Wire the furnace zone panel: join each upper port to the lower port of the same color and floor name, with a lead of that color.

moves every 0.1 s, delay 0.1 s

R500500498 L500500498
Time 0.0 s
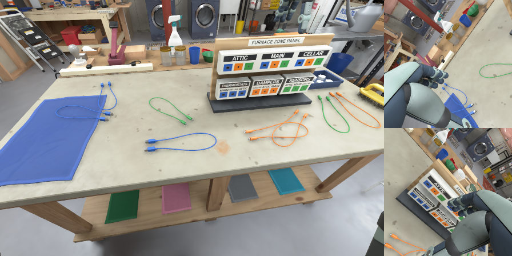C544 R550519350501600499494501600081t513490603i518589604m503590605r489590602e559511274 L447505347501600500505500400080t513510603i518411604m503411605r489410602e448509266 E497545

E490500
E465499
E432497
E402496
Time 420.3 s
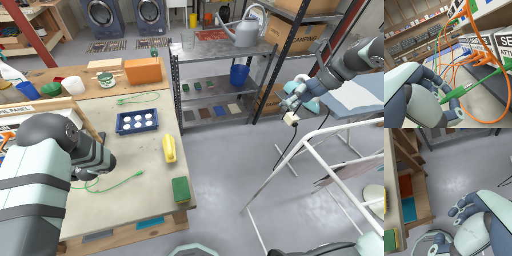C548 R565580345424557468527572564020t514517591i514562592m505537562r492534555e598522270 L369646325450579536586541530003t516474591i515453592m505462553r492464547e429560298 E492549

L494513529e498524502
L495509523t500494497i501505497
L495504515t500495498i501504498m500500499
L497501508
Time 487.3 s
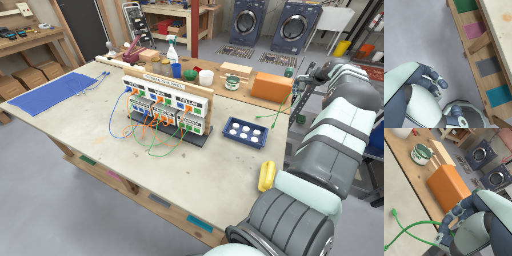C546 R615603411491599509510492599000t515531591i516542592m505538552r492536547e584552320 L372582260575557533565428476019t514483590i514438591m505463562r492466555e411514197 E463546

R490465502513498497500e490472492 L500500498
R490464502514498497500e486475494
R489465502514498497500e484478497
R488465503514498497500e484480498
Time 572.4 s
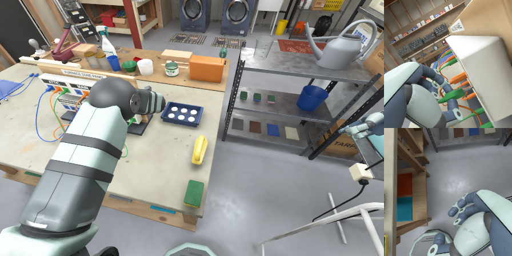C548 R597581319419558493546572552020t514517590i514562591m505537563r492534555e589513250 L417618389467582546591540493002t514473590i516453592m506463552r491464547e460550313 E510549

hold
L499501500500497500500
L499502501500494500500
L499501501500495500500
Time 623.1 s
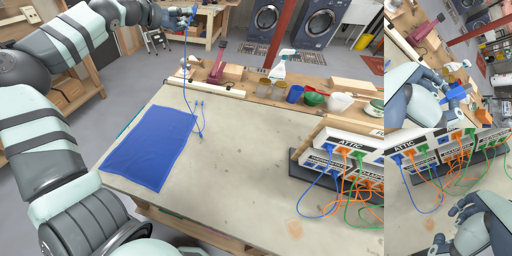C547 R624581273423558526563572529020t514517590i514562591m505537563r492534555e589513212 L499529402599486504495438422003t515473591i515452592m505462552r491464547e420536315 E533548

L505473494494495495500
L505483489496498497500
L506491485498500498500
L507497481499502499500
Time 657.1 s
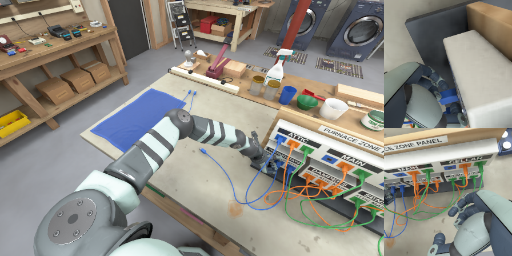C547 R624581273423558526563572529020t514517590i514562591m505537563r492534555e589513213 L591649339600510500510402517014t515480590i514441591m505464559r491467557e488582330 E533548

L498502492509504494500t500499500m500499507
L496502489510506493500m499498506r500500499
L494501490510505494500
L495500492507503496500m500499503
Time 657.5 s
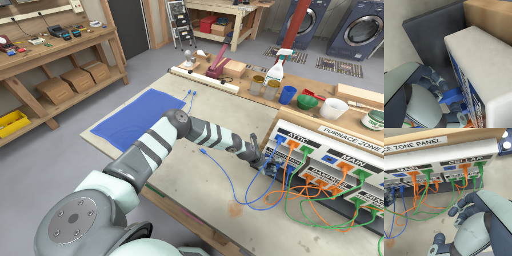C547 R624581273422558526563572529020t514517590i514562591m505537563r492534555e589513212 L590650336600503495504400506013t514479590i514442591m505463565r491466558e485583331 E533548

Lm500501499r501500499
Lm500502497r500500499
Lt500499500i500501500m500501495
Lt500496500i500505500
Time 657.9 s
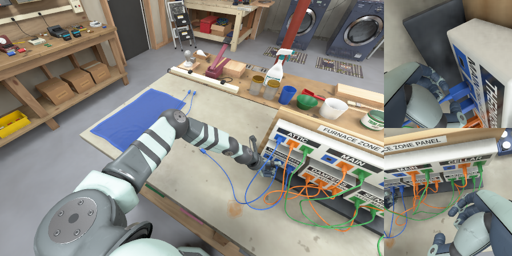C547 R624581273422558526563572529020t514517590i514562591m505537563r492534555e589513212 L589650335600501493501400500013t514478590i514442591m505464566r492466556e483584331 E533548

hold
Lt500496500i501505500
Li501505500
Li501505500
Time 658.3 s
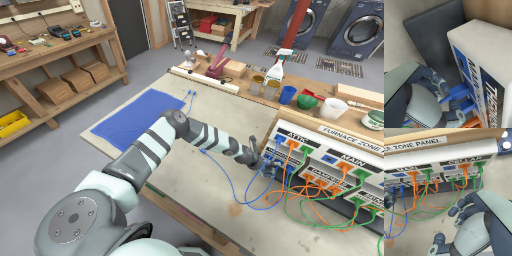C547 R624581273422558526563572529020t514517590i514562591m505537563r492534555e588513212 L589650334600501493501400500007t515475591i515447591m505464562r491466556e483584331 E533548

Lt500503500i500505500
Li500505500
Lt500496498i500504498r500500499
Lt501486494i502511493m500500498r500500498
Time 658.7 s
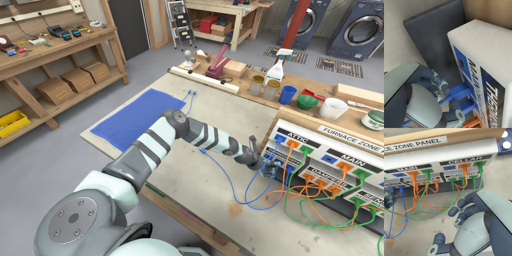C547 R624581273422558526563572529020t514517590i514562591m505537563r492534555e588513212 L589650335600501493501400500005t515476591i515452592m505464562r491466556e483584331 E533548

Lt503480490i504516488m500500497r500500497
Lt502486493i502512492
Lt502483491i501515490m500500497r500500498
Lt502486493i502513492r500500498
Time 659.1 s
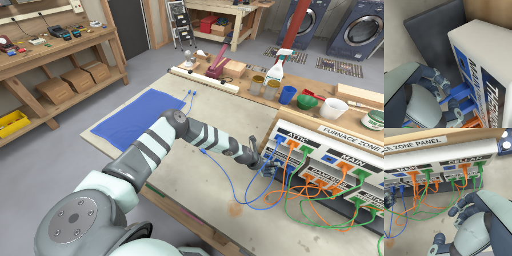C547 R624581273422558526563572529020t514517590i514562591m505537563r492534555e589513212 L589650335600501493501400500002t514473590i516453591m505464559r491466553e483584331 E533548

Lm500500497r500500498
Lt502483491i503515490r500500498
Lt503480488i504517487m500500497r500500498
Lt503478486i504519485r500499498
Lm500500498r500499498
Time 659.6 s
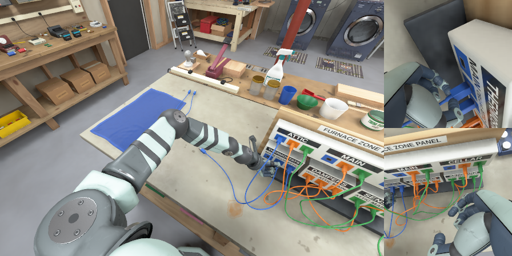C547 R624581273422558526563572529020t514517590i514562591m505537563r492534555e589513212 L589650335600501493501400500002t514473591i515453592m505464555r491466550e483584332 E533548

Lt504477484i505520483m500499498r500499498
L500500502t505475482i506522481
L501500503t505473479i506524478m500499499r500499499
L503499505498500501500r500499499
L504498507496500503500r500499499
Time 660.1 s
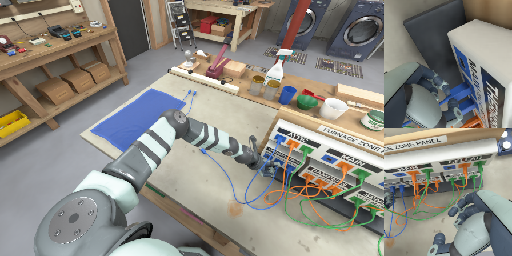C547 R624581273423558526563572529020t514517590i514562591m505537563r492534555e589513213 L589650335600501492501400500002t514472591i515452592m505463553r491465547e484584332 E533548

L505498508495499504500
L505497508495499504500
L505497509495499503500
L506497509496499503500
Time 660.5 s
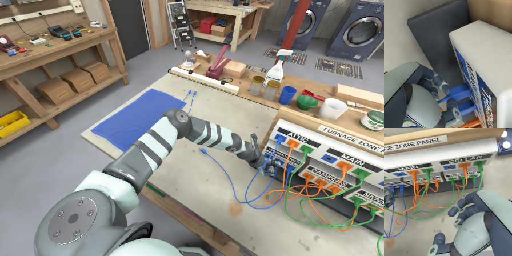C547 R625581274423558526563572529020t514517590i514562591m505537563r492534555e590514214 L590650336599506492507401509002t512471590i515452592m505463553r491464547e486583332 E533548

L506497509497499502500
L506497509498499501500
L505496510
hold
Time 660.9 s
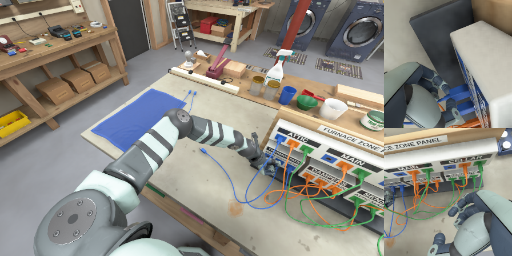C547 R625581274423558526563572529020t514517590i514562591m505537563r492534555e590514214 L590650336599509491510402514001t511471590i515451592m505463553r491464547e488583332 E533548

L506496510
L507496509
L507497509
L507498509
hold
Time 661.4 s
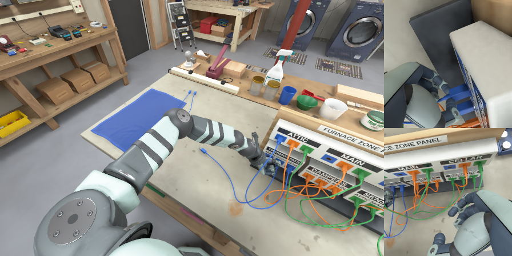C547 R625581274423558526563572529020t514517590i514562591m505537563r492534555e590514214 L590649336599509491511402514001t512471590i515451592m505463553r491464547e488582332 E533548

hold
R496502506501499498500 L506498507
R490503511501498496500 L505498505
R482503517502496494500 L504498504
R473505523504494491500 L503498502t505480487i505521484
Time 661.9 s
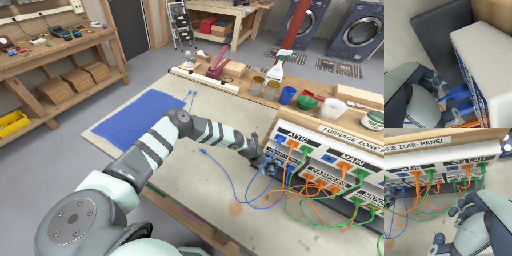C547 R622582276424560525565569531020t514517590i514562591m505537563r492534555e588512215 L590649336599509491510401514001t512471590i515451592m505463553r491464547e487582332 E533548

R466506527506492488500 Lt502492496i502508496
R461507530506491487500 L502498502t500501500i500499500
R459510532506492488500 L500498502
R460513531507492489500 L497498501i499499500
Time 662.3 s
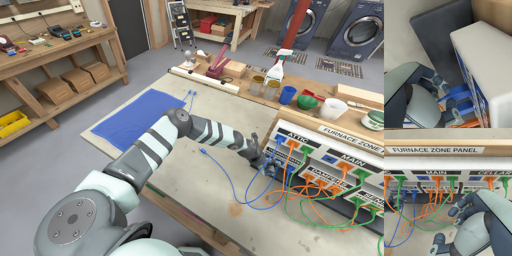C547 R608585287432570522571555544020t514517590i514562591m505537563r492534555e575507222 L590649335599509492510401514002t511471590i516451592m505463553r491464547e486582331 E533548

R460515530508491489500 L490497500t501502500i500499500
R459517529508491490500 L483496500t501504500i500498500
R460518529508492491500 L477496502t501506500i500494499m500501503r500501502
R460520530508493492500e482508528 L472495504i499494499m500501506r500501504
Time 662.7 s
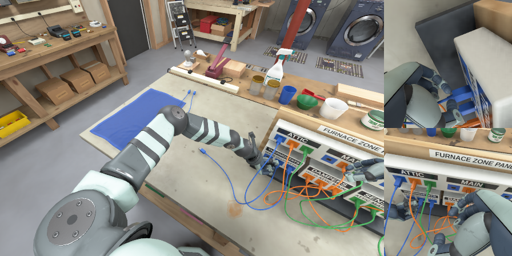C547 R590592300441578522572538558020t514517590i514562591m505537563r492534555e562506230 L585648335599509492510401513005t512474590i515448592m505463553r491464547e482580332 E533548

R461521529508493493500e482510529 L469492508t501503500i499496499m500501506r500501504
R462522529508494495500e490511525 L467490510t502501501m500500505r500501505
R463522529509495495500e498512521 L466487512m500500504r500501504
R464522527509495496500e505513520 L466485512t501502500i500498500r500501504
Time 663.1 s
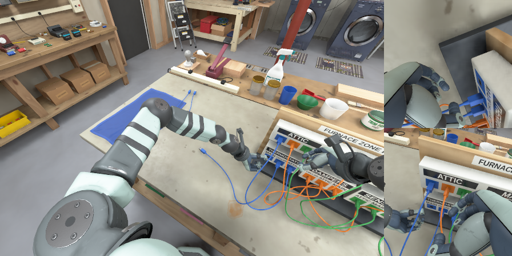C547 R574602313447581525568523570020t514517590i514562591m505537563r492534555e555509241 L573645339599508492509401513012t513478590i514443591m505464559r491465551e470576336 E533548

R465523526508496496500e511515521 L465482512501501500500t499505500i499495500
R465524527507498496500e513519523 L464480512503503501500
R465525527506499497500e512523526 L464477512505506502500t500503500
R465525527506500498500e511527528 L465475511507508502500t500501500
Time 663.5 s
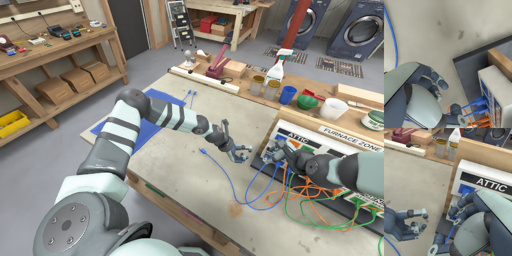C547 R558613326450581532565510576020t514517590i514562591m505537563r492534555e558516250 L557638345599509491510401511018t513482590i514439591m505464562r491466555e455570337 E533548

R465526527505500498500e509532529 L465473510509511502500
R466526525504501498500e507536530 L466471509511513502500
R467528525504502498500e505541530 L466469509512513503500
R468529525503502498500e503546529 L466470508512513503500
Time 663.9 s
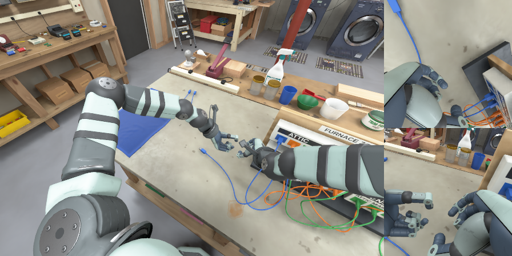C547 R542625338453580537565503576020t514517590i514562591m505537563r492534555e562529262 L541626349596514477514401496019t514483590i514438591m505464562r491466555e441559334 E533548

R469531524501503499500e500551527 L466470508511514503500m500500501
R469532523500504499500e495554524 L466469509511514503500
R470533523499504498500e490558521 L466469509512513503500
R471534522499504498500e485559516 L466470508512513503500
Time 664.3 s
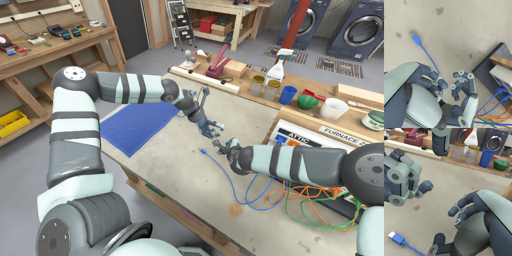C547 R528638350456580541568500574020t514517590i514562591m505537563r492534555e562550274 L525613352589524461515404475019t514483590i514438591m505464562r491466555e431550328 E533548

R474534519499504499500e482558510 L466469508512514503500
R479533515499503499500e482555505 L466469508512514503500
R486529511499502499500e485546501 L467469508512514503500
R492524506e490538498 L467469507512514503500
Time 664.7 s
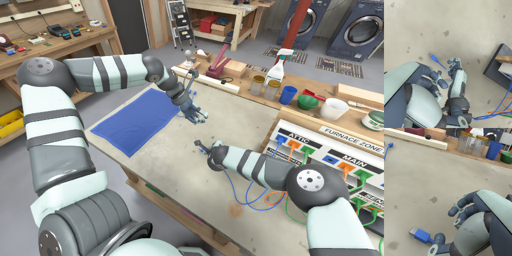C547 R516654359459582541571500570020t514517590i514562591m505537563r492534555e555575279 L510601356579536450512411455019t514483590i514438591m505464563r491466555e425542321 E533548

R497517502e496528497 L467469507511513503500
R500510499e500517497 L468470507511513503500
R501504498 L471473506510512503500
L475476505509510502500
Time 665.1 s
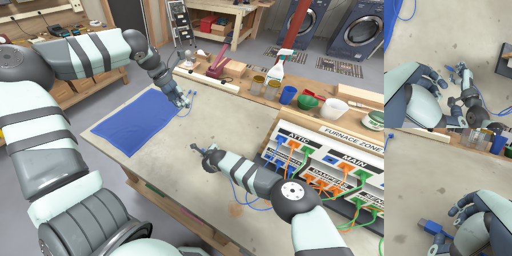C547 R513662361460582541572500569020t514517590i514562591m505537563r492534555e553587278 L495588359566548443505421439019t514483590i514438591m505464563r491466555e423534314 E533548

L482483503507508501500
L488489501504505501500
L495495499
hold
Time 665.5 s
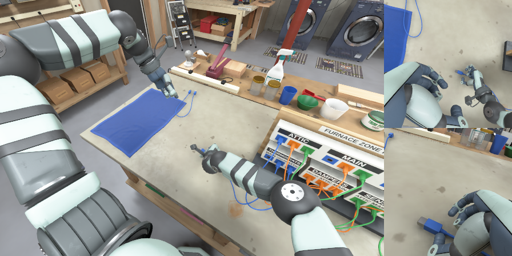C547 R514663361460582541572500569020t514517590i514562591m505537563r492534555e554588278 L486581361558556441499428431019t514483590i514438591m505464563r491466555e423529310 E533548

hold
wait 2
R501498498 L501499497
R502498497 L502500497
L502500497
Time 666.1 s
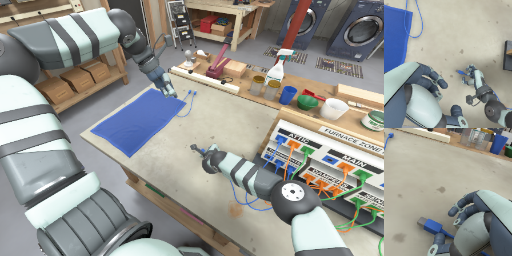C547 R514662361460582541572500569020t514517590i514562591m505537563r492534555e554588278 L485581361558556441499428431019t514483590i514438591m505464563r491466555e423528310 E533548

hold
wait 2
Rt500503500i500497500
R499500499m500500499
R499502500t500501500i500499500m500499500e497508499
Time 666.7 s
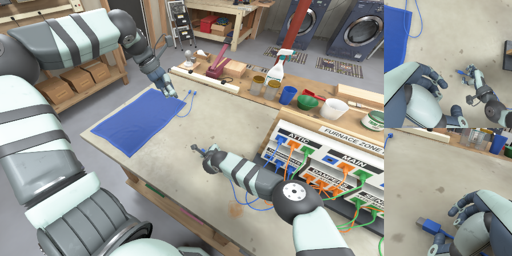C547 R514662361460582541572500569019t514517590i514562591m505537563r492534555e554587278 L486581361558556441499428431019t514483590i514438591m505464563r491466555e423528310 E533548

R499503501i500499500e498511498
R499502501t501504499i501495499m500500499r500500499e495509499
R498502500500499500500t501500500i500499500m500501500r500499500e496507499
R498502501t500503499i500497499m500500499r500500499e495507499
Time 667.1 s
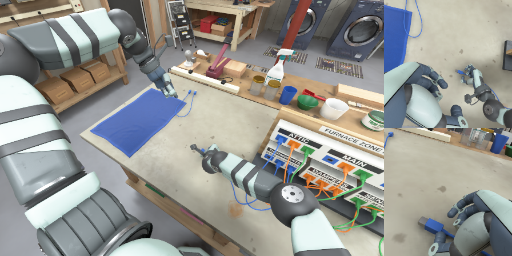C547 R513663362460582541572500569015t514520590i514558591m505536562r492534555e553590277 L486581361558556441499428431019t514483590i514438591m505464563r491466555e423528310 E533548

R499503501t500499501i500502501m500500501r500500501e494507499
R498503500e494507499
R499503500500500499500e495507498
R500503499e496507498
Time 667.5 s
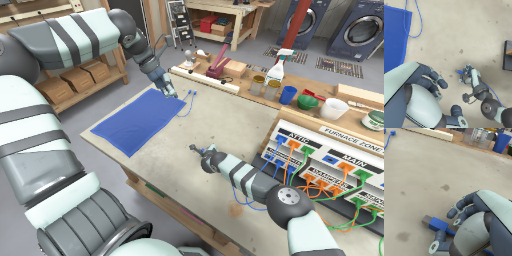C547 R512665363460582541571500570014t514521590i514558592m505536562r492534555e552593277 L486581361558556441499428431019t514483590i514438591m505464563r491466555e423528310 E533548

R500504498
R501504498
R500504498
R500503499
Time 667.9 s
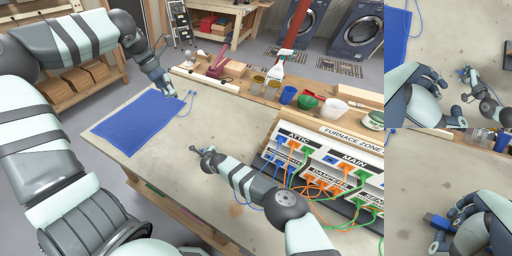C547 R512667363460582541571500570015t514520591i514559592m505537563r492534556e551595276 L486581361558556441499428431019t514483590i514438591m505464563r491466555e423528310 E533548

R500502498
R500501498e500505498
hold
hold
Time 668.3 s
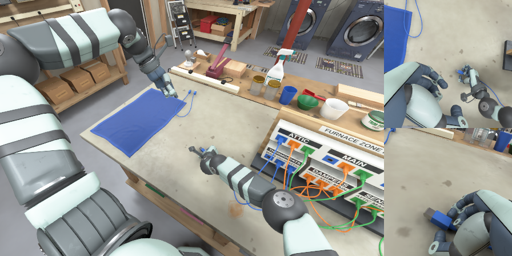C547 R512668363460582541571500570015t514520591i514559592m505537563r492534556e551596276 L486581361558556441499428431019t514483590i514438591m505464563r491466555e423528310 E533548

hold
Rt500504500i500496500
Rt500505500i500495500
Ri500495500
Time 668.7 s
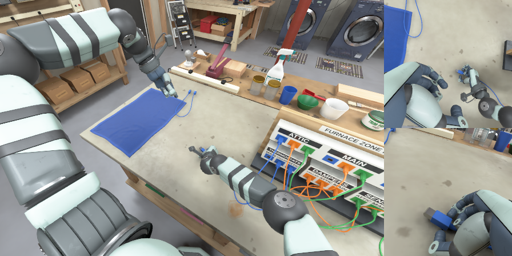C547 R512668363460582541571500570013t515521591i514557592m505537563r492534556e551596276 L486580361558556441499428431019t514483590i514438591m505464563r491466555e423528310 E533548

Ri501495500
Rt500502500i501495500
Ri501495500
Rt499503500i500495500
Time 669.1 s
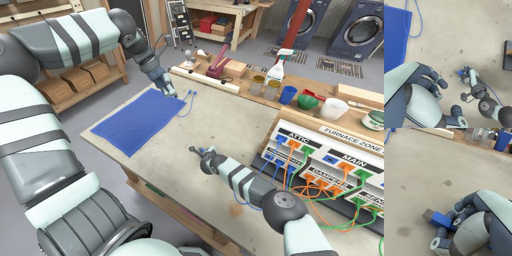C547 R512668363460582541571500570006t515525591i515551592m505537563r492534556e551596276 L486580361558556441499428431019t514483590i514438591m505464563r491466555e423528310 E533548

Rt499500499i500498499
Rt500505498i501494497m500500498r500500498
Rt501509496i502490495m500500497
Ri502491495r500500497
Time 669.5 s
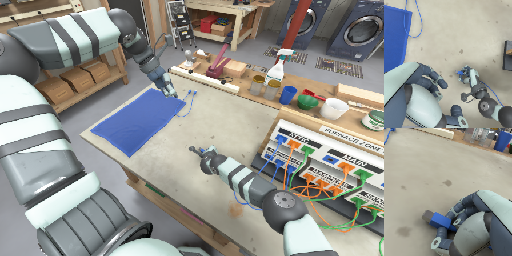C547 R512668363460582541571500570005t515525590i515549592m505537562r492534555e551596276 L486580361558556441499428431019t514483590i514438591m505464563r491466555e423528310 E533548

Rt500506498i501494497m500500497
Rt500505498i500495497r500500498
Rm500500497r500500498
Rr500500498
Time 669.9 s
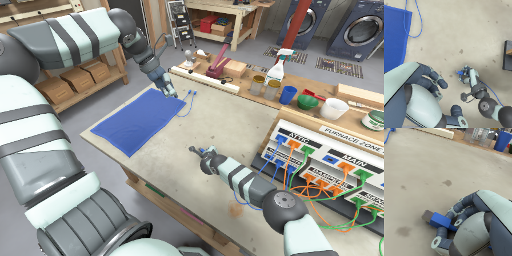C547 R512668363460582541571500570005t515526590i515549592m505537558r492534552e551596276 L486580361558556441499428431019t514483590i514438591m505464563r491466555e423528310 E533548

Rm500500497r500500498
hold
Rm500500498r500501498
R501498498
R501496498
R500494499
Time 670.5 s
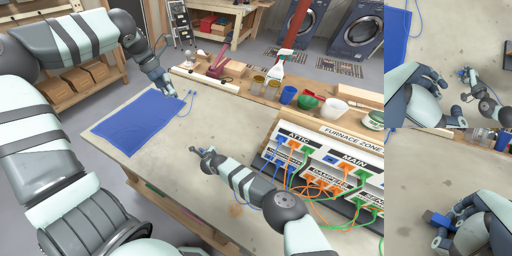C547 R512668363460582541571500570005t515526590i515549592m505537554r492535549e551596276 L486580361558556441499428431019t514483590i514438591m505464563r491466555e423528310 E533548

R500493499m500501499r500501499
R500492498e504500499
R501492498e504500499
R501493498e501500500
